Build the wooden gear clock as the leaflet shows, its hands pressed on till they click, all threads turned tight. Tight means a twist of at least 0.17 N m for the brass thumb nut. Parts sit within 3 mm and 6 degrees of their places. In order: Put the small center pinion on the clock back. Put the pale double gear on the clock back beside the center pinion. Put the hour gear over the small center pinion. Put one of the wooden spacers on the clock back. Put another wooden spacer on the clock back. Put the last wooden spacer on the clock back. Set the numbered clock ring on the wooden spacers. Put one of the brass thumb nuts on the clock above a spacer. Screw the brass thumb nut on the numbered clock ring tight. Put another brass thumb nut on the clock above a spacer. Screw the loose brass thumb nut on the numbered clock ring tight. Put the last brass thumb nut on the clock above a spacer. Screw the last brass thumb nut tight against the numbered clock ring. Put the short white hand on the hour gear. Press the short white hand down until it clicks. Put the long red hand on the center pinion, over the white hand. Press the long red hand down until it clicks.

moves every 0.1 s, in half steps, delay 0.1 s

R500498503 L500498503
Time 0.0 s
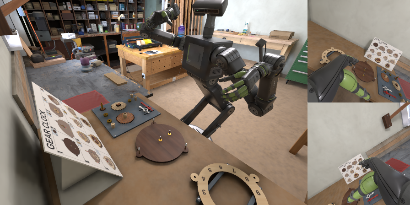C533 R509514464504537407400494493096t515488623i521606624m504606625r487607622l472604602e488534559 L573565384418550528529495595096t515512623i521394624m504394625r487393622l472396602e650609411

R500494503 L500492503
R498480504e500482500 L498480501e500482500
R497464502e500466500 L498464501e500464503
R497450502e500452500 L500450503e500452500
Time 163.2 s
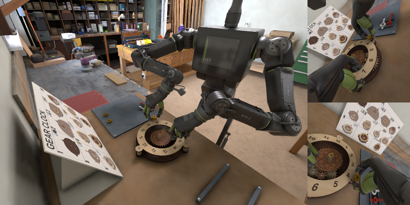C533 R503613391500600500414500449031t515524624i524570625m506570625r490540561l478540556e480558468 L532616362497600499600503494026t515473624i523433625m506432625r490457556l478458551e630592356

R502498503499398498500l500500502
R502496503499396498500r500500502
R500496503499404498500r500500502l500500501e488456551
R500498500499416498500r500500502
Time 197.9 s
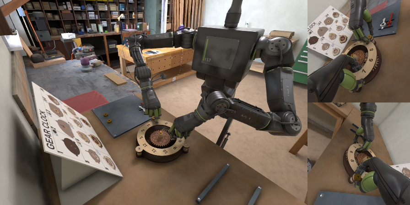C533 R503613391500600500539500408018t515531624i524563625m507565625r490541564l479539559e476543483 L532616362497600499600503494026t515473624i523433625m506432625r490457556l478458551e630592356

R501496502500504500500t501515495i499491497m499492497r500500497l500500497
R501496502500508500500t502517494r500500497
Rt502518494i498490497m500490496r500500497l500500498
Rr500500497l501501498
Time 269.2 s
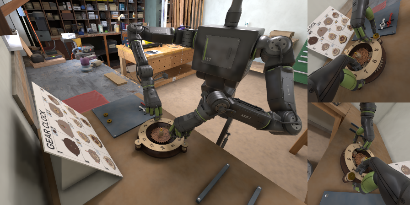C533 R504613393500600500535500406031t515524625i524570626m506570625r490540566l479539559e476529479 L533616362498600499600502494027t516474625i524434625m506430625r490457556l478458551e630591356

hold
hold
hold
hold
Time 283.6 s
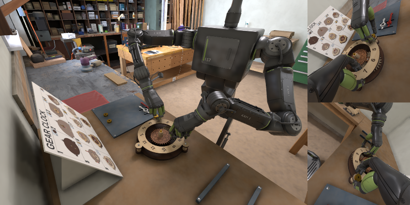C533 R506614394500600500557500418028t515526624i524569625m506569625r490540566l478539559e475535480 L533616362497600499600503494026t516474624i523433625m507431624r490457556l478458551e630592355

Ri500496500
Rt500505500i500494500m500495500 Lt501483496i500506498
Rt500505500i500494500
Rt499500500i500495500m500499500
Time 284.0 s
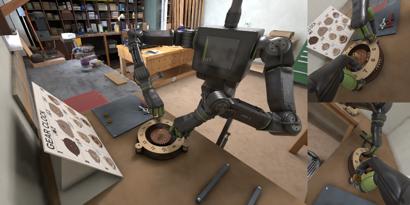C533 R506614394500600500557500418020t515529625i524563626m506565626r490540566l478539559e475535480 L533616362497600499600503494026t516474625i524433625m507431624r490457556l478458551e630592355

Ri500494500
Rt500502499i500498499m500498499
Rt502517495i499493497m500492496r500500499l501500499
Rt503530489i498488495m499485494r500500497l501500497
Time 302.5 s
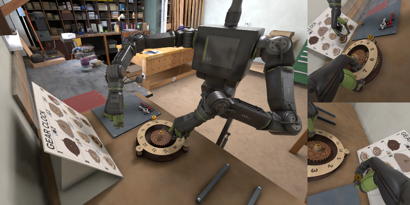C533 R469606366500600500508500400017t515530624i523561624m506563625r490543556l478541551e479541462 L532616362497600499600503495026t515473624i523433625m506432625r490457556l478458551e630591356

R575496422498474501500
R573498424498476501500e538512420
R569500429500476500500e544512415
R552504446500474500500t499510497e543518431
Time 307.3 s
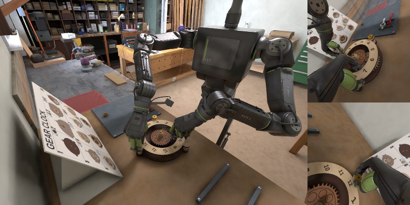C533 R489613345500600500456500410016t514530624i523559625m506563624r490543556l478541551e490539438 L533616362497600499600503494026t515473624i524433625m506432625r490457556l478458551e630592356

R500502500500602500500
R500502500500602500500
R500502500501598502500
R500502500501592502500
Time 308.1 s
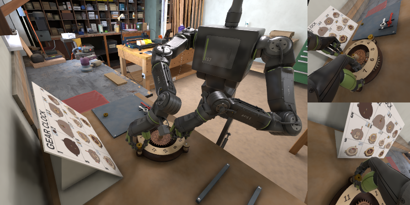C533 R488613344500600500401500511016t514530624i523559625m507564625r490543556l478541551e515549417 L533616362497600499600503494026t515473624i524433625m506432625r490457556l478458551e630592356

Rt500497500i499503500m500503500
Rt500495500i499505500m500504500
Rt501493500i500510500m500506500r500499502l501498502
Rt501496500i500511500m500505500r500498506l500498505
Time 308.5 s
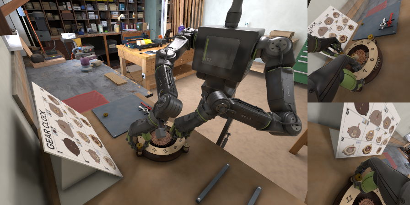C533 R488614344500600500401500514025t514526624i523564625m507568625r490543556l478541551e516549417 L533616362497600499600503494026t515473624i524433625m506432625r490457556l478458551e630592356

Ri501506500m500502500r500499504
Rt500499500i501501500r500497504
Rr500498504l500501503
Ri500499500
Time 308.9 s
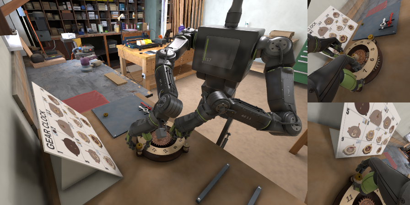C533 R488614344500600500401500514033t515523624i524572625m507571625r490541561l478539555e516549417 L533616362497600499600503494026t515473624i524433625m506432625r490457556l478458551e630592356

Rl501500502
Rr500500502
Rr500501501l500500501
Rr500501501l500500501
R499498506
Lt503484496i499509497m499506499
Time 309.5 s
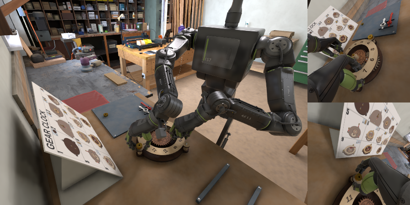C533 R488613344500600500401500514033t515523624i524571625m507571625r490540566l478540559e516549417 L533616362497600499600503494026t515473624i524433625m506432625r490457556l478458551e630592356

Rl500499501
hold
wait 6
R500496507
R500496507500496500500e494508505
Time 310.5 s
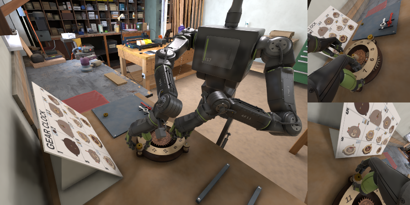C533 R488614345500600500401500514033t515523624i524571625m507571625r490540566l478539560e515549417 L533616362497600499600503494026t515474624i524433625m506432625r490457556l478458551e630592356

R500498507500480500500e473512517
R502498506500458500500
R499498506500436500500
R498498504500420500500
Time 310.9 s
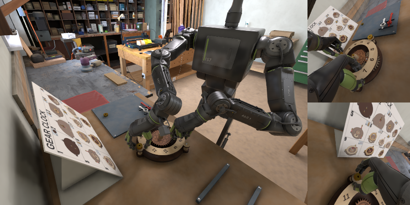C533 R488613345500600500400500493033t515523624i524571625m507571625r490540566l478539560e505550425 L533616362497600499600503494026t515474624i524433625m506432625r490457556l478458551e630592356

R499498506499408498500
R501496504499400498500e436490568
R500496503499400498500
R500496503499402498500
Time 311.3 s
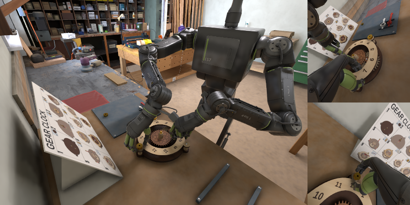C533 R488613345500600501428500431033t515523624i524571625m507571625r490540566l478539560e491548439 L533616362497600499600503494026t515474624i524433625m506432625r490457556l478458551e630592356

R500498503499414498500
R500498500499426498500
R500496500499432498500e498506507 Lt501483496m500506498
R500496500497434500500
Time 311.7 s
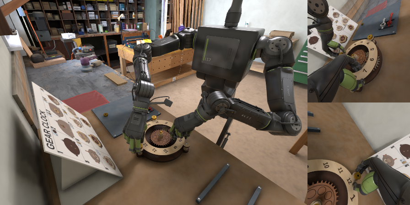C533 R488614346500600501481501402033t515523624i524571625m507571625r490540566l478539560e488549444 L533616362497600499600503494026t515474624i524433625m506432625r490457556l478458551e630592356

R500496500497436500500
R501500502500436500500
R501498502500440500500
R502498503498448501500
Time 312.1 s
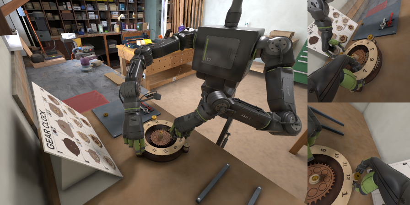C533 R487613345500600501527501404033t515523624i524571625m507571625r490540566l478539560e492554440 L533616362497600499600503495026t515474625i524433625m506432625r490457556l478458551e630592356

R502498503498470501500
hold
hold
R501496502500500500500
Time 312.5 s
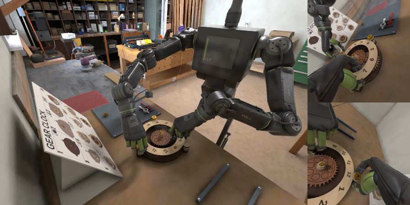C533 R488614345500600500544500410033t515523624i524571625m507571625r490540566l478539560e494555438 L533616362497600499600503494026t515474625i524433625m506432625r490457556l478458551e630592356

hold
hold
hold
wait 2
R502494503
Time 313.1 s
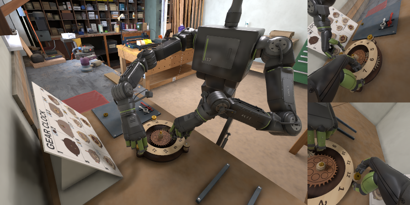C533 R488613345500600500544500410033t515523624i524571625m507571625r490540566l478539560e494555437 L533616362497600499600503495026t515474625i524433625m506432625r490457556l478458551e630592356

R504490502t500504500i500495500m500496500
hold
Ri500495500m500496500
R502498503t500503500i500495500m500496500
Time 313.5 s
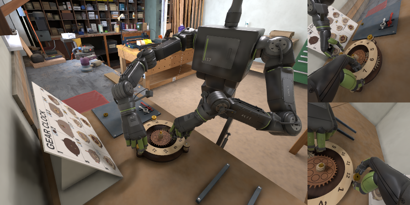C533 R488612345500600500544500410025t515526624i524566625m507567625r490540566l478539560e494554437 L533616362497600499600503495026t515474625i524433625m506432625r490457556l478458551e630592356

Rt500503500i500495500m500496500
Ri500499500m500496501
Rt500503500m500501500
Ri499497499m500499499l501500499
Rt501509498i499493498m499496498r500500498l501501498
Rt501515495i499490497m499492497r500500497l501500497
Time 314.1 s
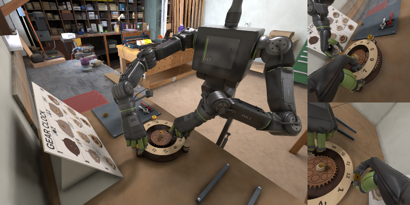C533 R488613345500600500544500410019t515529624i524563625m506564625r490540565l479539559e494554437 L533616362497600499600503494026t515473625i524433625m506432625r490457556l478458551e630592356

Rr500500497l501500497
Rt501515495i498491497m500492497r500500497
Rr500500497l500500498
Ri498491498r500500497l500500498
Rr500500497l500500498
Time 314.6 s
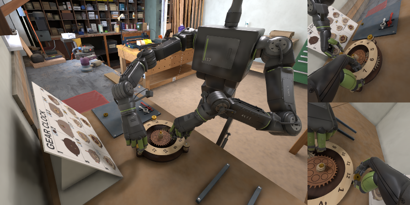C533 R488613345500600500544500410017t515530624i524562625m506563625r491540561l479539555e494554437 L533616362497600499600503494026t515473625i524433625m506432625r490457556l478458551e630592356

Rt500510498i499494499m500495499r500501497l500501498
Ri499494498l500501498
R501496502m500495498r499501498l500501498
Lm500507497
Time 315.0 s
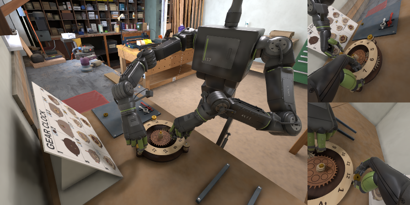C533 R488612345500600500544500410018t515529624i524562625m506563625r490541557l479540552e494554437 L533616362497600499600503494026t515473625i524433625m506432625r490457556l478458551e630592356

hold
Rt500511497r500502499l500501499
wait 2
R501496502500522500500
R502498503500544500500
R501498504500556500500e473474527
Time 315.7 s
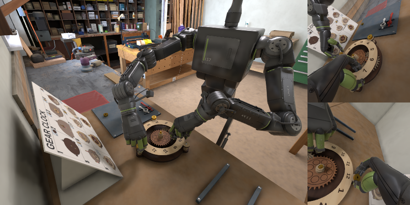C533 R488612345500600501534500406018t514529624i524561625m506563625r490543556l478541551e491553441 L533616362497600499600503495026t515473625i524433625m506432625r490457556l478458551e630592356

R501498504500562500500
R501498504500564500500t503512497e488486511
R502498503500568500500e499516506
R501498502500572500500e509528496
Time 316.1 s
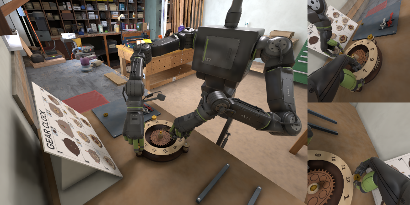C533 R488612345500600500490500400017t513530624i524561625m506563625r490543556l478541551e488550444 L533616362497600499600503495026t515473625i524433625m506432625r490457556l478458551e630592356

R501498502500580500500t504512496i499494498m500494498
R501498502500590500500t504514496i499493498m500493498
R501498502501600502500m500492497
R501498502501602502500t504515496i498492498
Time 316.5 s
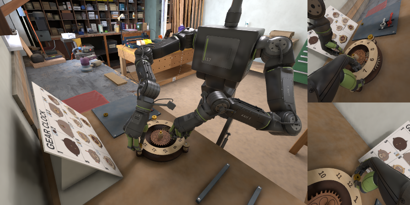C533 R488612345500600500435500424017t513530624i524561625m506563625r490543556l478541551e493553438 L533616362497600499600503494026t515473625i524433625m506432625r490457556l478458551e630592356

R503498500501602502500e567500426
R503498500500596500500
R501498502500584500500t504516495i498492497
R501498502502568499500
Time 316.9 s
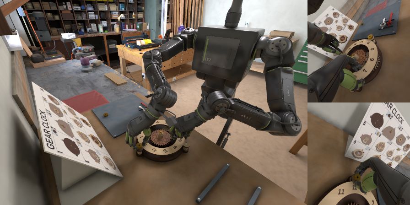C533 R488612345500600499402500478017t513530624i524561626m507563625r490543556l478541551e503554427 L533616362497600499600503494026t515473625i524433625m506432625r490457556l478458551e630592356

R502498503503548500500t503509498i499496499m500496499
R502498503501526502500t500501500i500499500m500499500
R502498503500510500500t500498500i500502500m500502500
R501498504499500498500t500496500i500504500m500504500
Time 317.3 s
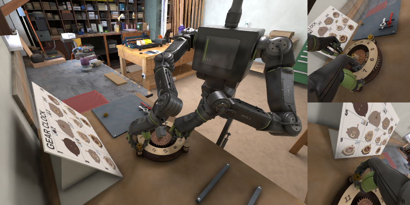C533 R488612345499600500401499516019t513529624i524562626m507564625r490543556l478541551e516553418 L533616362497600499600503494026t515473625i524433625m506432625r490457556l478458551e630592356

R501498504500486500500t501494500i500508500m500506500r500499502l500499501
R499498506500466500500t501496500i500507500m500505500r500500504l500499503
R499498506500446500500t501498500i500504500m500502500r500499503e438502544
R499498506500428500500r500498506l501499505
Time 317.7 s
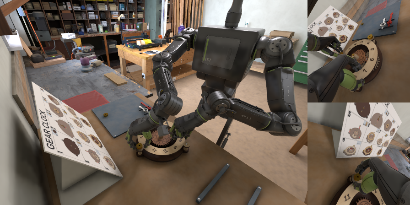C533 R488612345500600500400500504031t514524624i524569626m507570625r490542558l478541552e512554421 L533616362497600499600503494026t515473625i524433625m506432625r490457556l478458551e630592356

R500498503499414498500i500499500
R500498503499406498500r500499505l500500503e433496567
R501498504499400498500r500500502l500500502
R502496503499396498500r500500502l500500502
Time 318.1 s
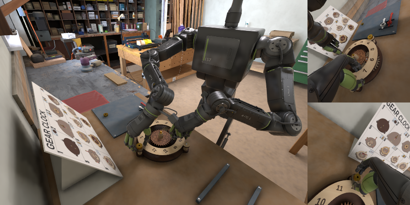C533 R488613345500600500415500447031t514524624i524570626m507570625r490540564l478540557e496554434 L533616362497600499600503495026t515473625i524433625m506432625r490457556l478458551e630592356

R501496502499402498500e467488542
R500496500497416500500
R497496500497426500500
R498496501499430498500t501502500i500498500m500499500
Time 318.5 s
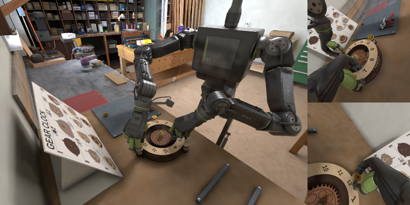C533 R488613345500600501476500403031t514524624i524570626m507570625r490540566l478540559e488552444 L533616362497600499600503495026t515473625i524433625m506432625r490457556l478458551e630592356

R501496502499430498500t501508499i499495499m500496499r500500498l501500499
R503496500498430501500t501502500i500498500m500499500r499500500l501499500
R503498500498436501500t500506499i500496499m500496499r500500499l500500499
R503498500500448500500t500498500i500496500m500496500r500500501l500500501
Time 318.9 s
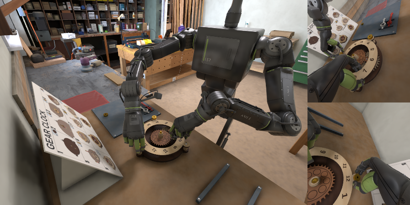C533 R488612345500600500526500403024t515527624i524566625m507568625r490540565l479539559e492555441 L533616362497600499600503495026t515473625i524433625m506432625r490457556l478458551e630592356

R501498502500466500500i500496500
R501496502498484501500i500497501m500496501
Ri500496500m500496500
R501498504500502500500t500499501i500494500m500495500
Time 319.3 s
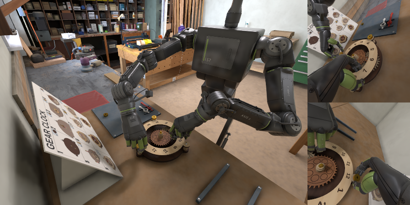C533 R488612345500600500545500411022t515526624i524562626m507563625r490540566l479539559e495556437 L533616362497600499600503495026t515473625i524433625m506432625r490457556l478458551e630592356

R501498504500504500500t500502500i500498499m500499499
Rt500509498i499496498m499496498r500500498l500500499
Rt501516496i498493497m499494497r500500497l501500497
Rt501516496i498492497m499493497r500500497
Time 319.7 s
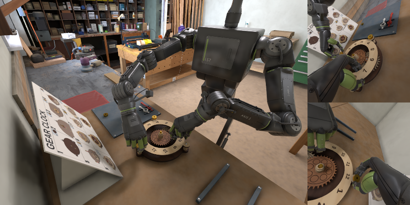C533 R488612345500600500544500410019t515527624i524560625m506561625r490540565l479539559e494556437 L533616362497600499600503494026t515473625i524433625m506432625r490457556l478458551e630592356

R501498502500504500500t501516496i499491497m500492497r500500497l501500497
R501498502500522500500i499490497r500500497e488492511
R501498504501542502500r500500497l500500498
R501498504500556500500i498492497r500500497l500500498
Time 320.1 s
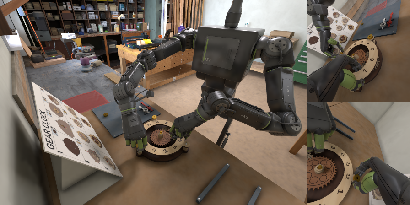C533 R488612345500600500534500406017t514528624i524559625m506560625r490540561l479539555e491554441 L533616362497600499600503494026t515473625i524433625m506432625r490457556l478458551e630592356

R501498504500562500500
R502498503500568500500t503516496r500501497l500501498e490488513
R502498503500570500500
R502498503500572500500
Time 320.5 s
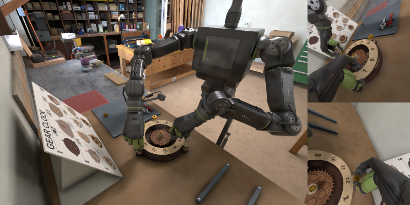C533 R488612345499600500488500401017t513528624i524559625m506560625r490540558l479540553e488551444 L533616362497600499600503494026t515473625i524433625m506432625r490457556l478458551e630591356

R502500503500578500500t504516496i499492498r500501499l500501499 Lt503483495i499508498m500507498
R504500502500590500500
R503500500502598499500e540500446
R504500499502602499500r499501499l500501499
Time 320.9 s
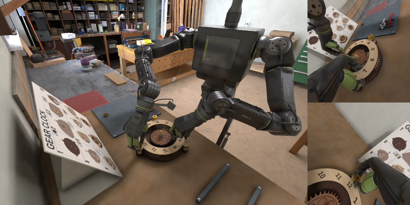C533 R488612345500600500434500425017t514528624i524559625m506561625r490541557l478541552e493551438 L533616362497600499600502494026t515473624i524433625m507432625r490457556l478458551e630592356

R506498501500600500500
R506500501500596500500
R504500502502584499500
R504500502502568499500t505516496i498492497r500501500
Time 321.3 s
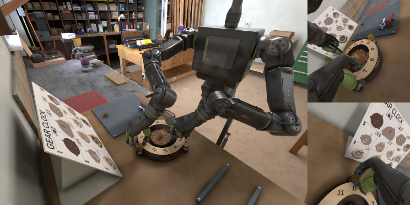C533 R488612345500600499401500486017t514528624i524558625m506561625r490542556l478542551e507553424 L533616362497600499600503494026t515473624i524433625m507432625r490457556l478458551e630592356

R505500504502550499500t503509498i499495498m500495498
R506500505502528499500t500501500i500499500m500499500r500499500
R506500505502510499500t499498500i500502500m500502500r500499500
R504502505502500499500t500496500i500504500m500504500
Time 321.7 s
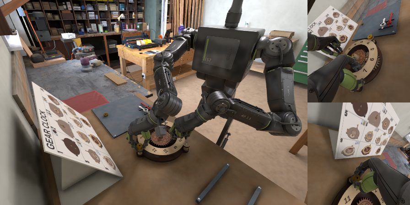C533 R488612345499600500401499515018t514527624i525559626m507561625r490542556l478542551e515553418 L533616362497600499600503494026t516473624i524433625m507432625r490457556l478458551e630592356

R502502503502486499500t500493500i500510500m500508500r500500502l500499501
R501500504500468500500t501497500i500510499m500508500l500499503e459498525
R499498506499448498500t501500500i499507500m500505500r500499506l501497504
R499498506499428498500t501502500i499501500m500501500r500499504l501499504
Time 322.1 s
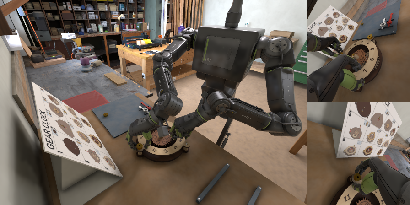C533 R488613345499600500400499500033t514522624i525570625m507570625r490541558l478541553e508552423 L533616362497600499600503494026t516473624i524433625m507432625r490457556l478458551e630592356

R499498506500414500500
R501498504500404500500r500500502l500500502e433494567
R501498502499400498500r500500502
R501496502499398498500r500500502l500500502
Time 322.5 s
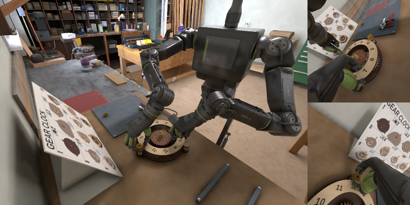C533 R488613345499600501416500447031t515524624i524570625m507570625r490540562l478540556e496552434 L533616362497600499600503494026t516473624i524433625m507432625r490457556l478458551e630592356

R500496503499404498500r500500502e468490541
R498496501499418498500r500500502l501500502
R497494500497428500500r500500502
R501496502499432498500t501502500i500498500m500498500l501499501
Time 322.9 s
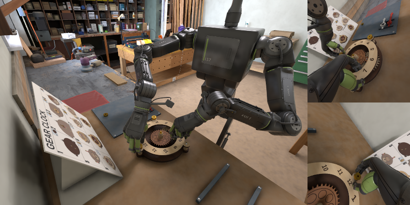C533 R488613345500600501475501403031t515524624i524570625m507570625r490540565l479540559e488551444 L533616362497600499600503494026t516473624i524433625m507432625r490457556l478458551e630592356

R501496502499432498500t501508499i500496499m500496499r500500499l500500499
R502496499499432498500t500502500i500498500m500498500r500500501l500499500
R501498502498438501500t500501500i500498500m500498500r500500501l500500501
R501498502498444501500t500502500i500496500m500496500r500500501
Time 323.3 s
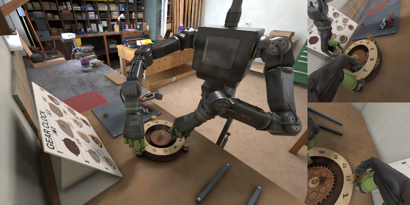C533 R488613345500600501524501403024t515528624i524567625m507567625r490540566l479539559e492555441 L533616362497600499600503494026t516473624i524433625m507432625r490457556l478458551e630592356

R502498503498462501500t500503500i500495500m500495500
R504496502500480500500t500503500i500496500m500495500
R502498503500494500500t500499500i500495500m500501500
R502498503500502500500t500504499i499498499m500498499r500500499l500500499
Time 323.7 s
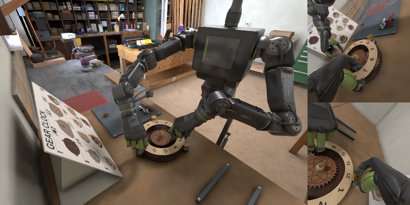C533 R488613345500600500546500411020t515528624i524563626m507563626r490540566l479539560e495555437 L533616362497600499600503494026t516473624i524433625m507432625r490457556l478458551e630592356

Rt501512497i499496499m500495498r500500497l500500497
Rt501514496i499496498m499494497l501500497
Rt501511497m499494498r500500497l501501497
Rt501511497i499494498r500500497l501501497
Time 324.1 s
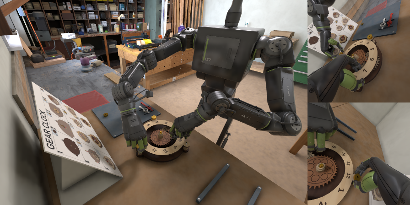C533 R488613345500600500544500410018t515530624i524562625m506563625r490540563l479539557e495555437 L533616362497600499600503494026t516473624i524433625m507432625r490457556l478458551e630592356

R501496502500502500500r500500497 Lt500483495m499507498
R501496502500518500500r500500497l500500498e490492513
R500498503501538502500
R501498504501554502500i499495499r500501497l500500498
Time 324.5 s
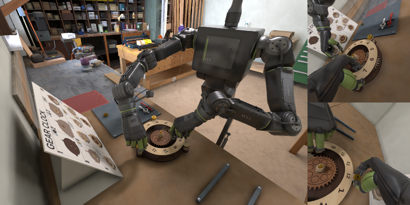C533 R488613345500600501536500407017t515530624i524562625m506563625r490540560l479540554e492554440 L533616362497600499600503494026t515473624i524433625m506432625r490457556l478458551e630592356

R501498504500564500500
R502498503499568498500e486488518
R502498503500570500500r500501498l500501499e497506510
R502498503500574500500m500494498
